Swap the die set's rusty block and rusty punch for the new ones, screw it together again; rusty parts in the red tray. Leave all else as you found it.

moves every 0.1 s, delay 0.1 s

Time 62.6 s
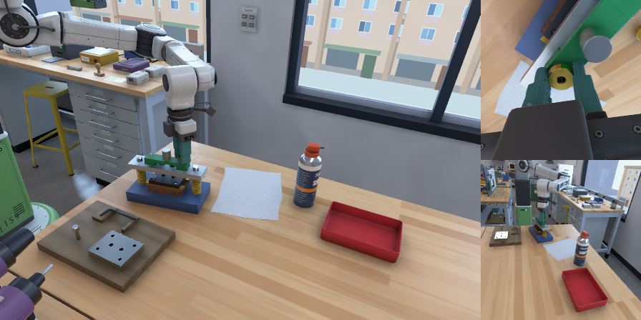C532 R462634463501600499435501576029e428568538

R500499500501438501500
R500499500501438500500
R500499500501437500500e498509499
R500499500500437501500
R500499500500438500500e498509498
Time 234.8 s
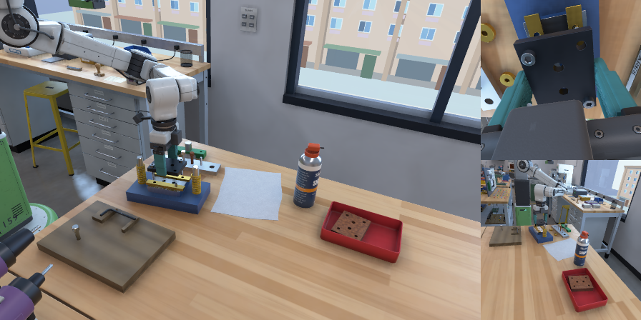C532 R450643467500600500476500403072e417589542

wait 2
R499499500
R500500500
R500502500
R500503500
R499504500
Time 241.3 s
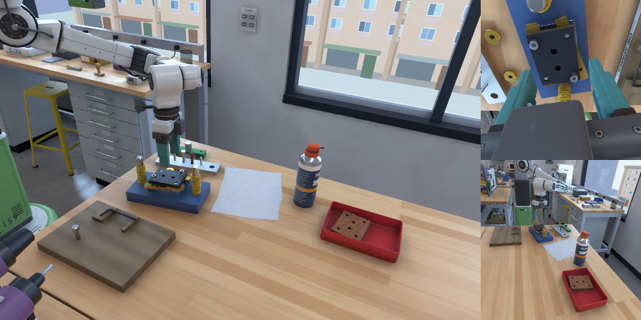C532 R453633463500600500476500403063e421584538

R483497506
R469496511e490497519
R456496515e487491526
R454498517e484495526
R462501514500500501500e484502520
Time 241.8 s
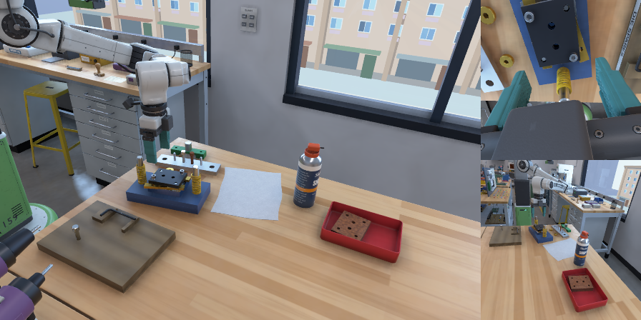C532 R442632467501600500476500403082e418583545

R476502508
R489500503
R496500501
hold
hold
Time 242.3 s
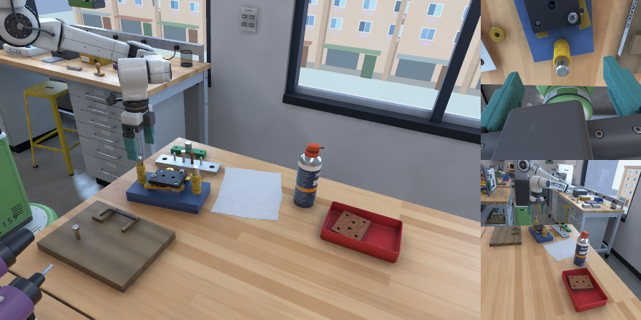C532 R431632471500600500476500403094e413584551

R502500498500513500460
R503501497500528500460
R505501496500542500460
R506501495500552500500e510482497
R507502494500557500460e511481496
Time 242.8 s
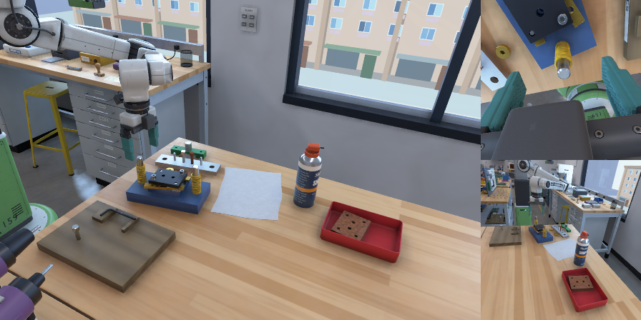C532 R432633470500600500444500417086e415581551

R506502494500558500460e510483496
R506502494499558500460e509484495
R506502494499558500467e509483495
R507502494500558500500
R507502495500558500500
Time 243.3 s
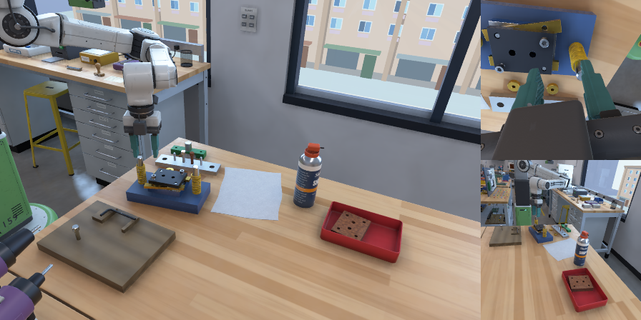C532 R435634467500600500400500506041e420572548

R506501494499558500500
R506502495499558500500e507487493
R506507494499557500500
R506512494500554500500
R504516496500544500500
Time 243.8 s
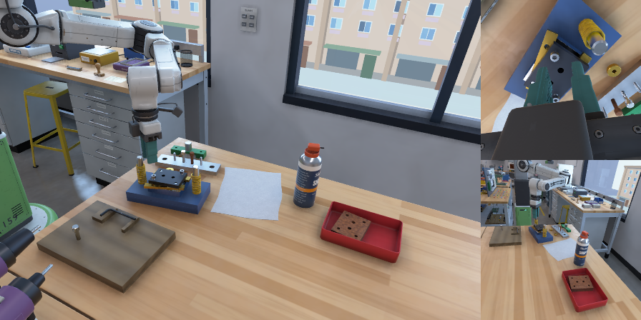C532 R439636464499600500455500589026e424566544

R503516497499531499500
R501511499499516499500
hold
R500500500
hold
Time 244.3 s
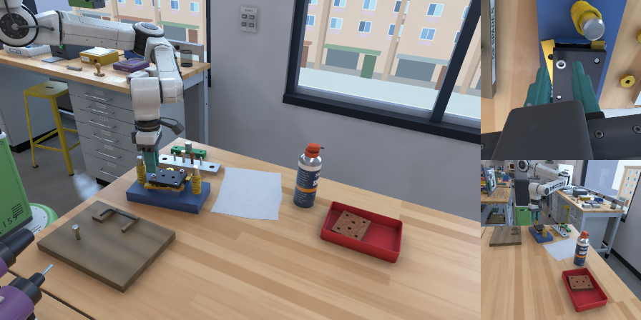C532 R440642463500600500501500600026e425568542

hold
R500504500500514500500e502496498
R500509500500530500500e503495497
R500513500500544500500e503497496
R499515500500550500500e503498495
R500512500500544500500
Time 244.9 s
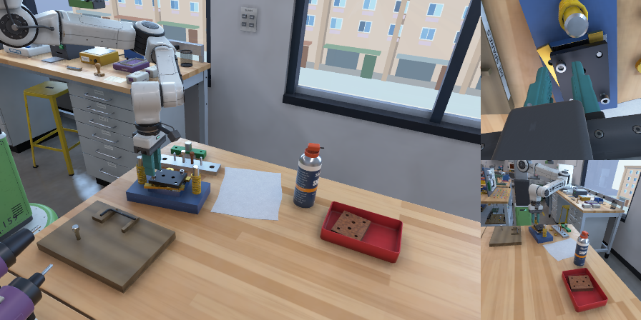C532 R440645463500600500529500596026e426566541

R500509500500532500474
R500505500500517500500
R500501500500506500500
R500499500
hold
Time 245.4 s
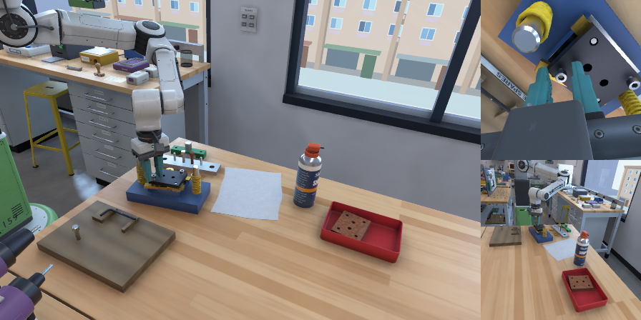C532 R440650463500600500577500564023e427566540

hold
hold
hold
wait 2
R500500500500479500500
R500500500500459500500
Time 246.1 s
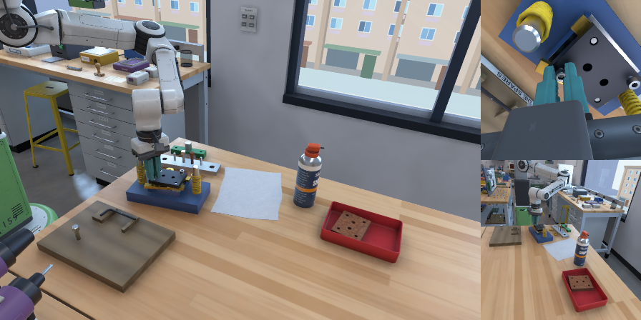C532 R440650463500600500575500566011e427566540

R500500500500449500500e496511503
R500500500500447500500
R500500500500447500500
R499499500501448500500
R499498500501448500500e496511501
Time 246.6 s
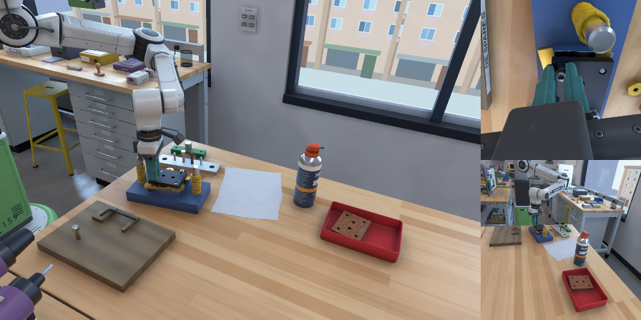C532 R440650463500600500503500600012e424572541

R500497500500451500500
R500497500500468500500
R500497500500486500500
hold
hold
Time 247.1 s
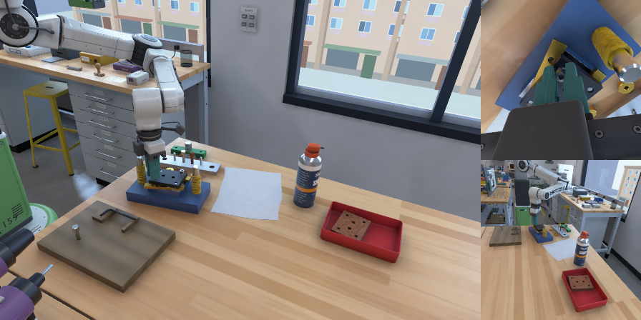C532 R440649463500600500441500581012e423577542

hold
R500501500500501500514
R500502500
R499502500500500500500
hold
hold
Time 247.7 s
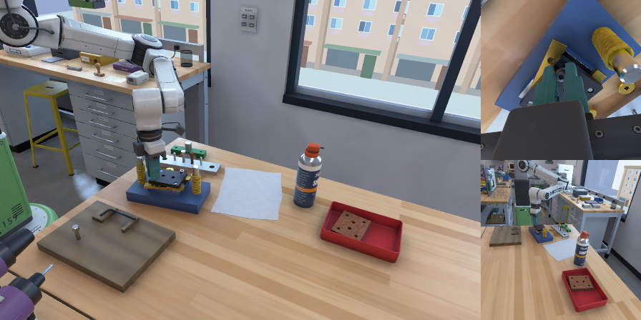C532 R440650463500600500442500581013e423577542

hold
hold
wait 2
R501491500
R503482501500502500500
R510479504500507500500
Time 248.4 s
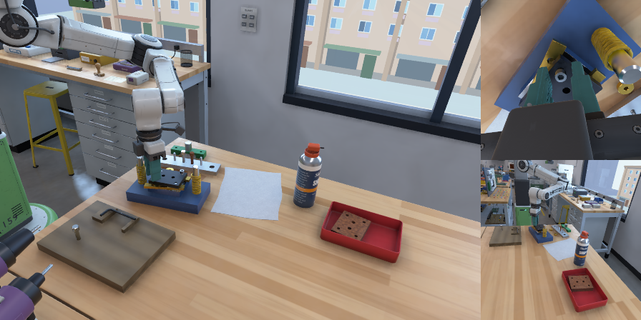C532 R440649463500600500442499581026e423576542

R519483508500513500500
R532490514500521500500
R540496517500526500500e502486503
R537501516499524500500e503490499
R527502511500519500500
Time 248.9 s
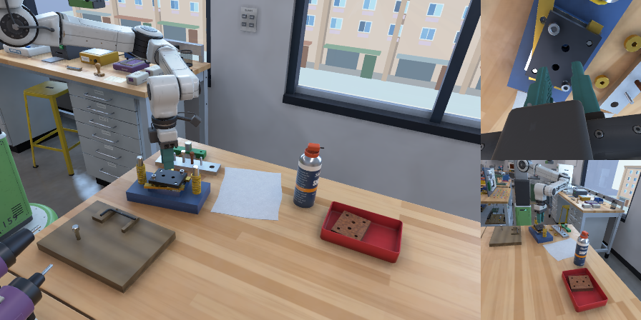C532 R453642468500600501466499594026e424569543

R514502506500511500500
hold
hold
hold
hold
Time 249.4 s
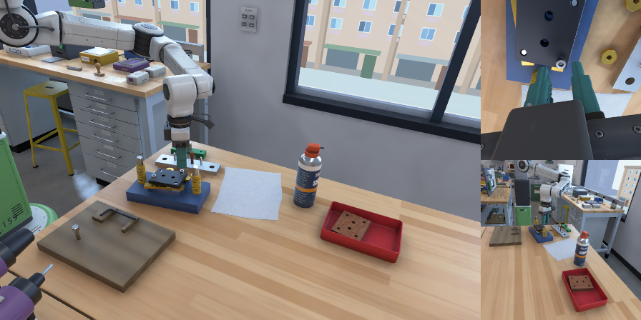C532 R460642471499600500484500599026e424568543

R500504500500512500500
R500508500500526500500
R500513500499539500500
R499515500499545499500e501501498
R499514500500539499500
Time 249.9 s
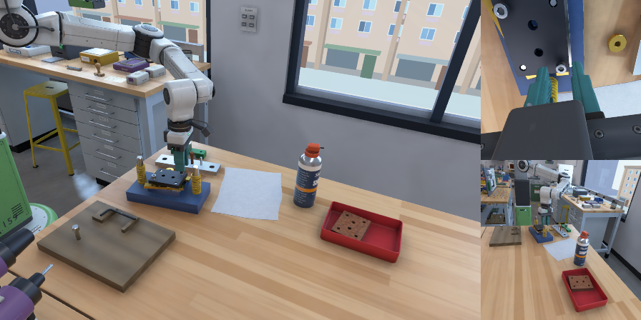C532 R460646471499600500525500597026e424569542

R500509500500528500474
R500504500500515500500
hold
hold
hold
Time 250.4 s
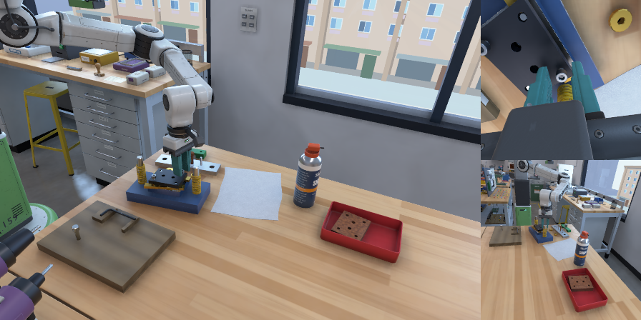C532 R460650470500600500557500582025e425569542

hold
hold
hold
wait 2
R500500500500479500500
R500499500500458500500
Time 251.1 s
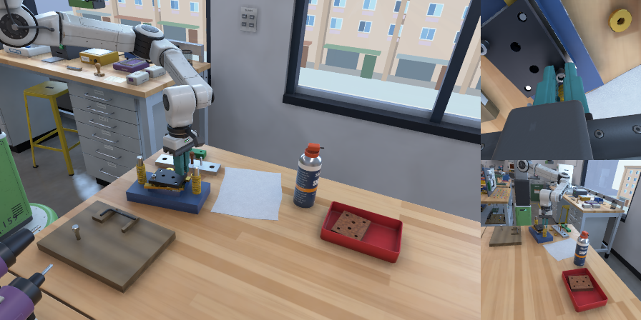C532 R460650471500600500556500583011e425569542

R500499500500448500500e498507500
R500500500500448500500
R500500500500447500500
R499499500500447500500e497508501
R499498500500448500500
